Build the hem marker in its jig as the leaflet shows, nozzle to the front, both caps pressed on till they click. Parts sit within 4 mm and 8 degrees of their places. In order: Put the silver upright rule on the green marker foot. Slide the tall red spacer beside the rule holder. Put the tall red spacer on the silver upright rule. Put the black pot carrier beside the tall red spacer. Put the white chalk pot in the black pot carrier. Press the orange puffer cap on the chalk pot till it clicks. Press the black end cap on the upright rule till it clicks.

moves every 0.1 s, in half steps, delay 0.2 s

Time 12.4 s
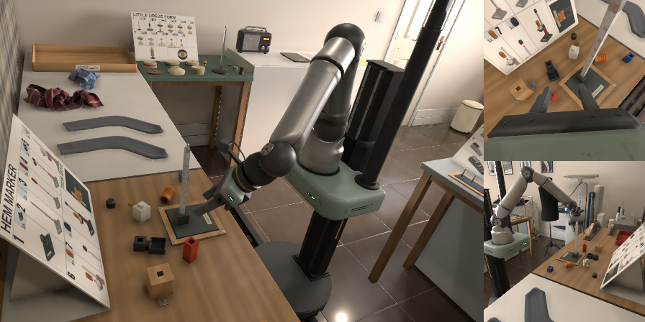C531 R498633408437575521529498596054e570539462

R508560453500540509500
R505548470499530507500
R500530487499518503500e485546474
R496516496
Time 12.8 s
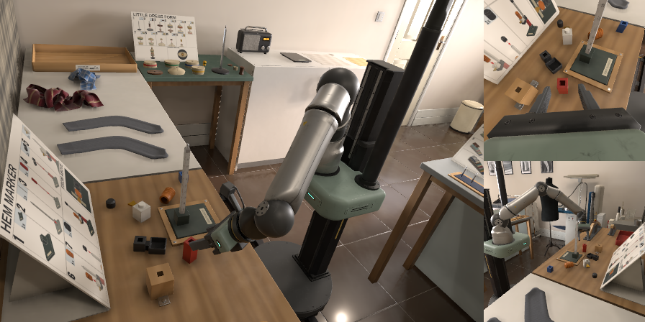C531 R500646397442571541557500582054e568559444

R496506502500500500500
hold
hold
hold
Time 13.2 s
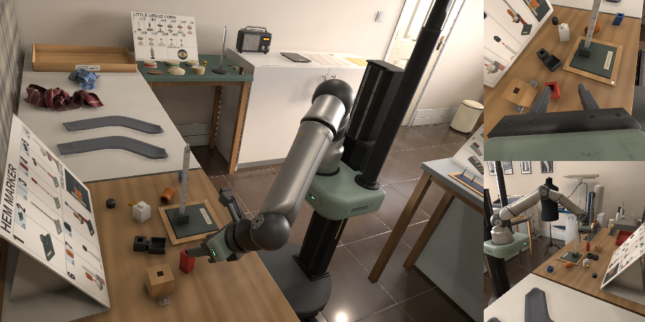C531 R500648397443571542560500580054e567562443

hold
R498502479500496500500
R497502459499494498500
R498502461501494497500
R496500475502496499500
R497500486
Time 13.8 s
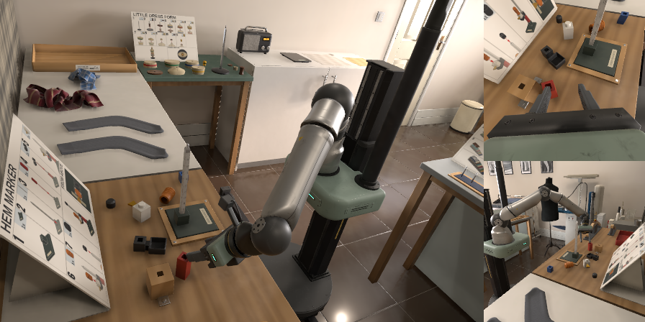C531 R500649391442571540557500582054e566566440

hold
R500500500
hold
hold
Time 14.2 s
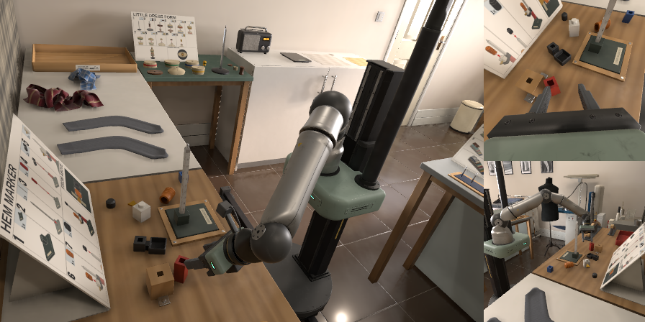C531 R499649389442571540556499583054e566568440

hold
R500496496501490502483
R502492490501482502500
R504488485500476504500
R500488482500470504500
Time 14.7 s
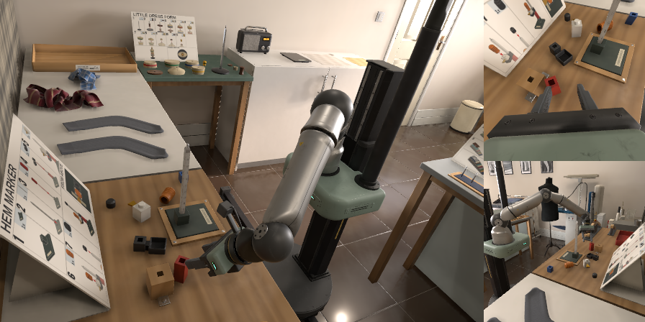C531 R499648387439570536551499586037e568566440

R503486483502468504500
R504488485502472504500
R503492487502480504500
R499496494501488502500
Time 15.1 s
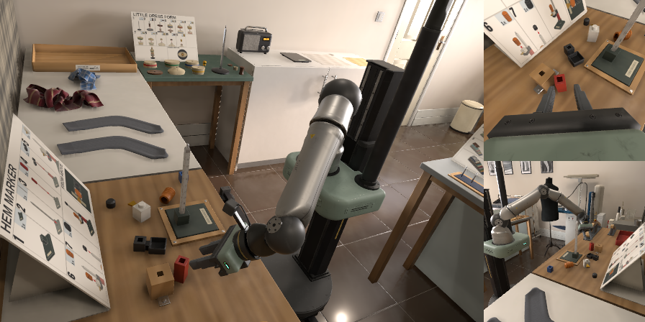C531 R500645384430568522530500595037e571559443

hold
R500502500500498500500
hold
R500500500
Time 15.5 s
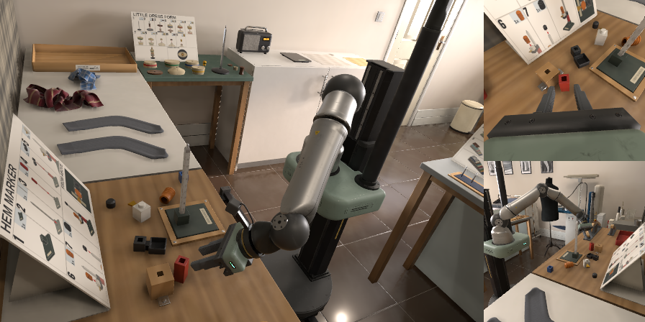C531 R500645383428567518524500597037e572558443

hold
hold
R487510502500502500500
R474522506
R465530511500502500500
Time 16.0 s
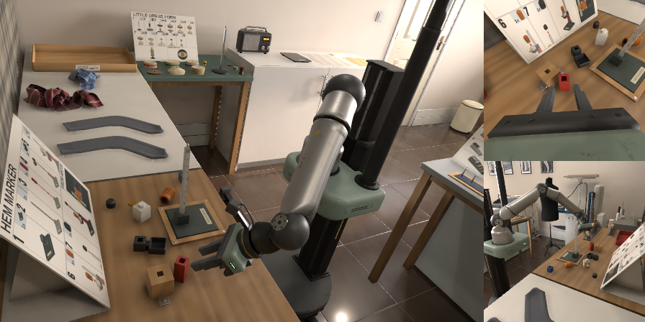C531 R499645383428567518525500597037e572559443

R465530511
R472526507
R482518504
R490508503
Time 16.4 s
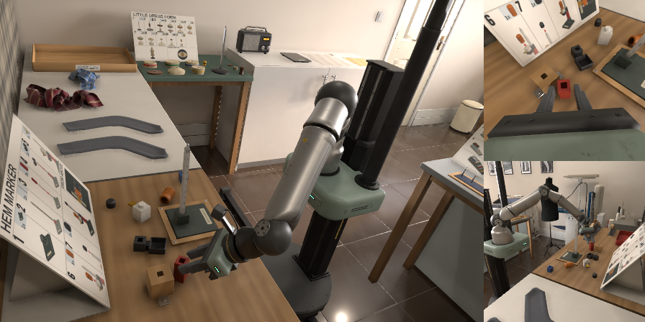C531 R492652385428567519526500597037e568563442

hold
hold
R502500499500500500463
hold
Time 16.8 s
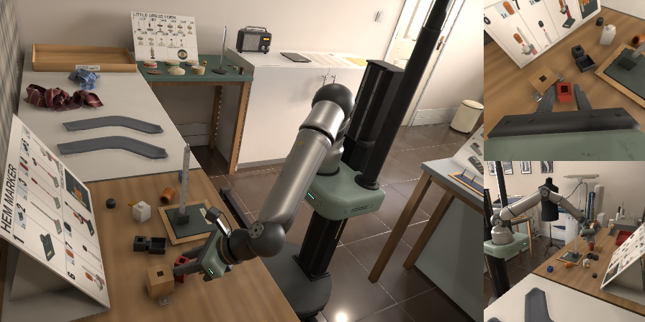C531 R490653385428567519526500597037e567564441

hold
hold
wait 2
R499482503
R499462507500498500500
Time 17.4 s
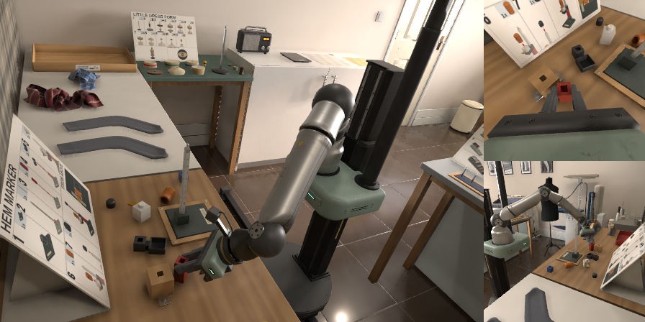C531 R491653385428567519526500597025e567564441

R496442520500490500500e502446535
R494430532500482500500e504426552
R494420541500480500500
R494416546500478500500
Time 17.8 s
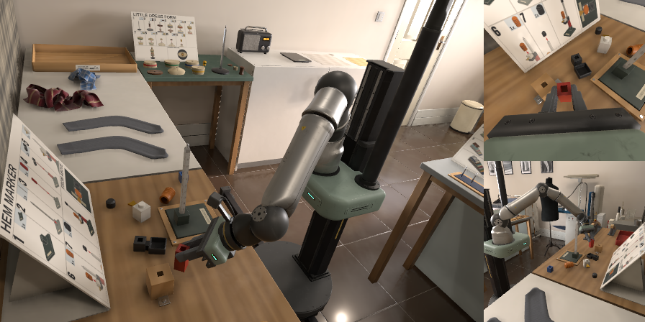C531 R490641389427567513518500598025e568553449

R493414548500478500500
R491414549500480500500
R492416547500480500500
R493416548500480500500
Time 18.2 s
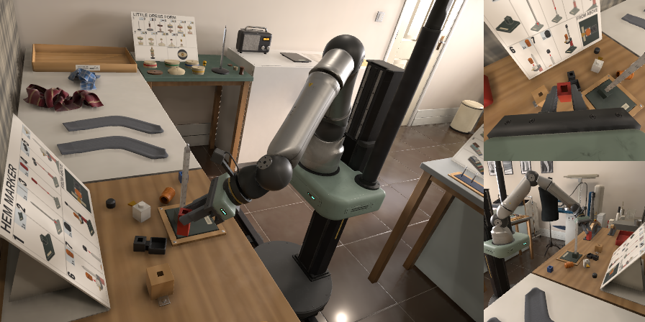C531 R488622400425567501501500600025e571536465

R494416550502482499500
R492416551502482499500
R490418552500480500500
R492420555500478500500
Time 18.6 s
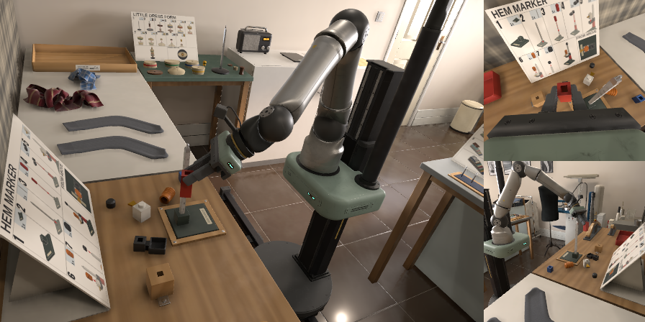C531 R486603411426567490486500599025e575524484

R494428559500474500500
R494436559500472500500
R494454550499476498500
R494476537499480498500
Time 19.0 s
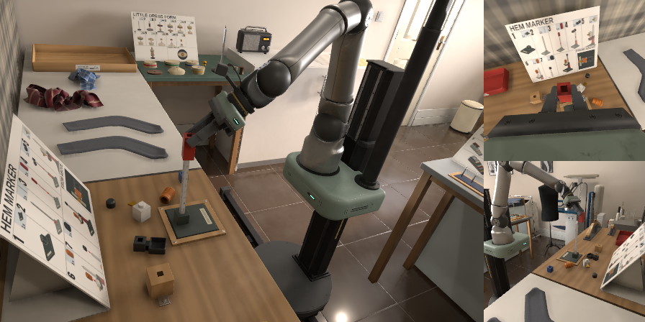C531 R484586425430566474465500594025e582517502

R496496527500484500500
R497504521501488502500
R499508512
R499508503500498500500
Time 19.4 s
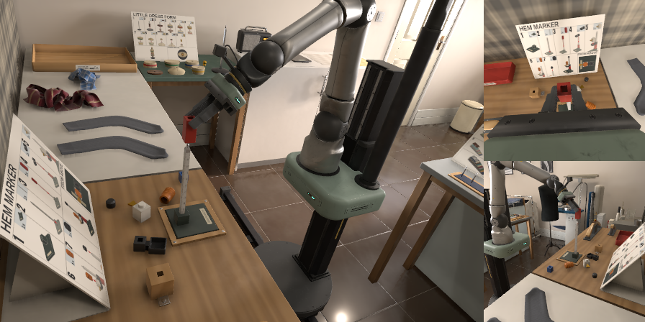C531 R484585430433567467455500590025e585516509

hold
hold
hold
hold
